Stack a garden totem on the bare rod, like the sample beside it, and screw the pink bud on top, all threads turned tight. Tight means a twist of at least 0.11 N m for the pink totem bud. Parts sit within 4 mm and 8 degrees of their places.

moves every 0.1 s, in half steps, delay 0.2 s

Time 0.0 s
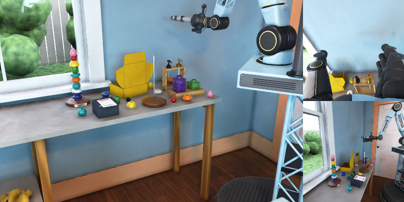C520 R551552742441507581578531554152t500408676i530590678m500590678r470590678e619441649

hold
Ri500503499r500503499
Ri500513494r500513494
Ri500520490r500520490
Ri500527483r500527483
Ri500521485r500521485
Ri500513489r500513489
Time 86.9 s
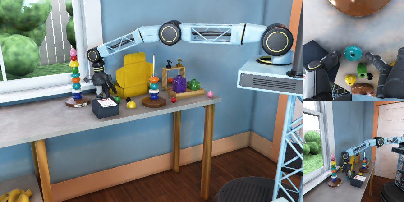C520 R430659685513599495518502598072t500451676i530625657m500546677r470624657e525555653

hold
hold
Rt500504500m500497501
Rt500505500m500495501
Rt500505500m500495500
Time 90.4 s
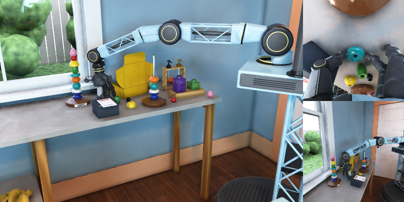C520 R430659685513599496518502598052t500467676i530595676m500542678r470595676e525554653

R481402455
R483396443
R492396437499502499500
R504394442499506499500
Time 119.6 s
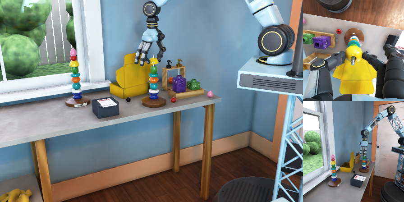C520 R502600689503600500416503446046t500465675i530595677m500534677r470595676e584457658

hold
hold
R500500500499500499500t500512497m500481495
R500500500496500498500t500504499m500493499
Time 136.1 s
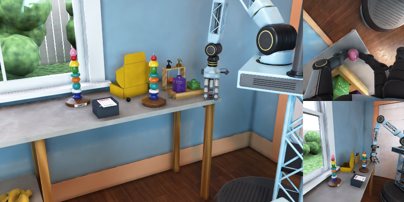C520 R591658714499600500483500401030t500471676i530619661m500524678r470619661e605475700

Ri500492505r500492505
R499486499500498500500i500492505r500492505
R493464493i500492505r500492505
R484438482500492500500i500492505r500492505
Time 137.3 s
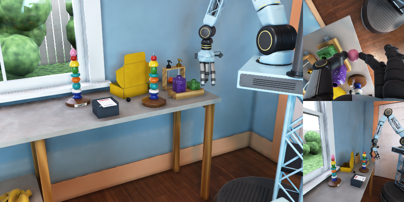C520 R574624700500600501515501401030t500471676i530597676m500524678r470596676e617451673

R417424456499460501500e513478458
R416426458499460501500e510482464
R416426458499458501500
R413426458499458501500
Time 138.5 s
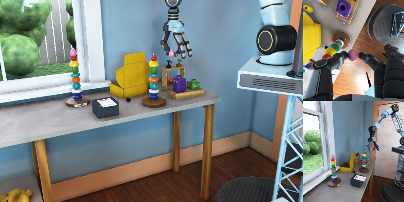C520 R523583678500600500580500440030t500471676i530597676m500524678r470595676e613447661

R429486497500488500500
R459494499501494501500
R482496501500496503500
hold
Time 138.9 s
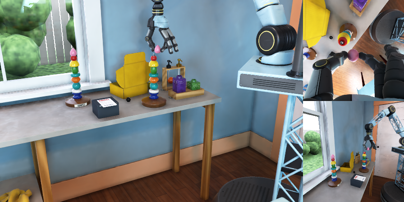C520 R505579678501600500587499451030t500471676i530597676m500524678r470595676e604452667

R501500501
hold
hold
hold
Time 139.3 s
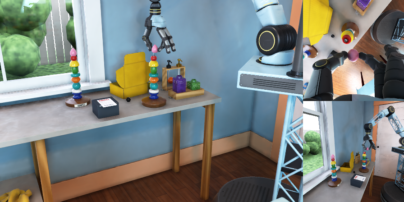C520 R504579678500600499587500451030t500471676i530597676m500524678r470595676e604452667

hold
R498500518
R495502539
R493506555
R493508552
R496514534
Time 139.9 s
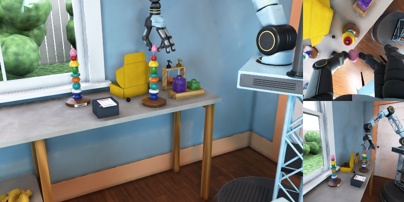C520 R503579684500600499587500451030t500471676i530597676m500524678r470595676e604454670

R496518517
R498520504
R500518500
R501516499
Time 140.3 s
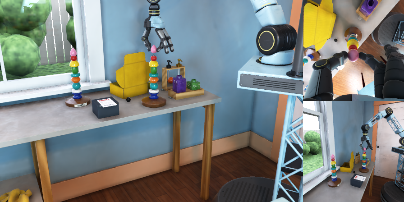C520 R503582689500600499587500451030t500471676i530597676m500524678r470595676e602457674

R501514499
hold
hold
R501504499500528500500
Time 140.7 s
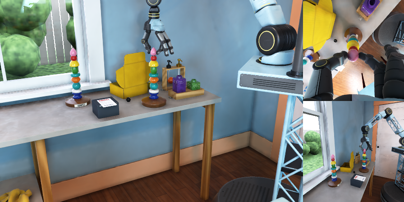C520 R503585689499600499587500451030t500471676i530597676m500524677r470595676e601457674

R501504499500556500500
R499504499500582500500
R499504499499592499500
R499504499499600499500
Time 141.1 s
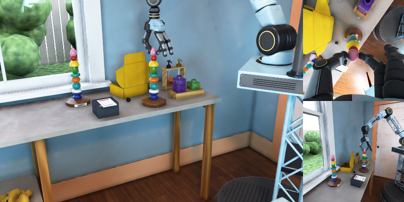C520 R503585688499600500573500432030t500471676i530597676m500524677r470595676e600456671

R499504499500600500500
R497504500500600500500
R497502500500600500500
R497502500500600500500
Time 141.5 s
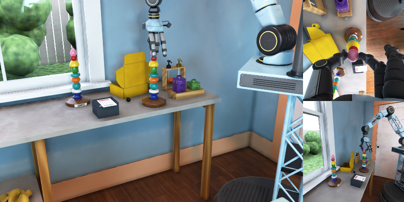C520 R502585688499600500514500401030t500471675i530597676m500524677r470595676e597453663

R497502500500600500500
R497502503500600500500
R497502503500600500500
R497502503500600500500
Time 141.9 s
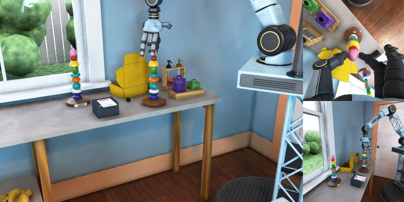C520 R502585688499600500448500415030t500471675i530597676m500524677r470595676e594452657

R498502504500602500500
R498502504500602500500
R498502504500600500500
R500502506500600500500
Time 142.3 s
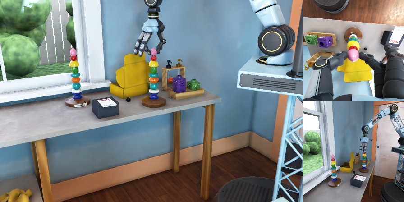C520 R502585688500600500403500477030t500471675i530597676m500524677r470595676e590452651

R500502506501600501500
R500500506501600501500
R501500504500600500500
R503502506500600500500
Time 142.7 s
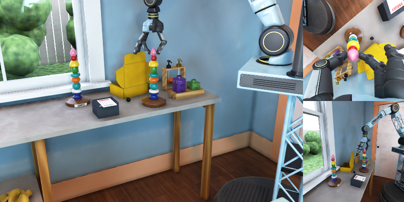C520 R502585689500600501407500536030t500471675i530597676m500524677r470595676e587451645

R503500506500600500500
R504500504500600500500
R504500504500600500500t500514496m500481494
R504500504500600500500
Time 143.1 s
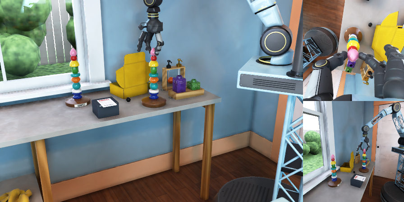C520 R502585689500600500459500591030t500471675i530597676m500524677r470595676e584452640

R506500503500600500500
R504500502500602500500
R504500502500602500500
R506500500500600500500
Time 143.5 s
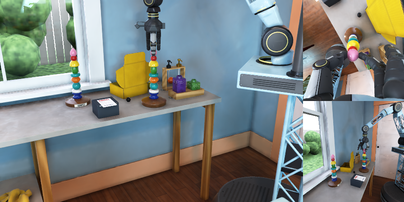C520 R502585689500600500518500598030t500471676i530597676m500524678r470595676e582452635

R506500500500600500500
R504500499500600500500
R503500497500600500500
R503500497500600500500
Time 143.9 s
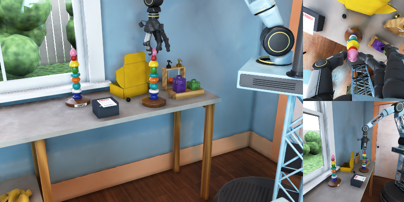C520 R503585689500600499582500557030t500471676i530597676m500523678r470595676e579453629

R503498497500600500500
R501498499500600500500
R500498497500590500500
R500498497500572500500
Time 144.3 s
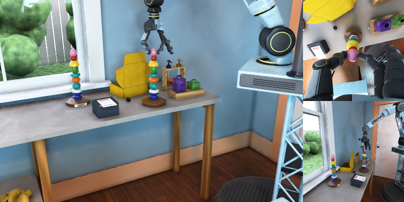C520 R503585689500600500600500491030t500471676i530597676m500523678r470595676e575454623

R500498497500548500500
R501498499500524500500
hold
hold
